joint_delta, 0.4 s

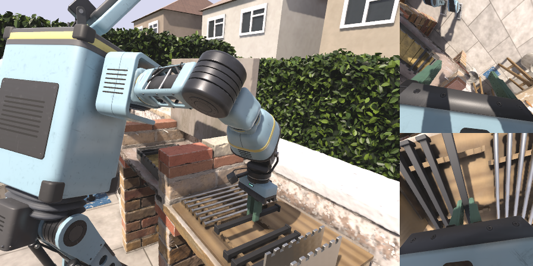R joints 89 124 -109 115 86 -53 26, 126 -607 80, 1 2 -100, 57 82 2, 14. L joints 129 67 -78 124 115 -110 63, 341 308 401, 0 0 -100, 0 100 0, 110. Torso joints 464. Base. Camera -538 -707 506, 89 39 -26, 41 -91 5

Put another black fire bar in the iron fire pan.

R516457654619501343670486 L499501499500499501499500 B500500500
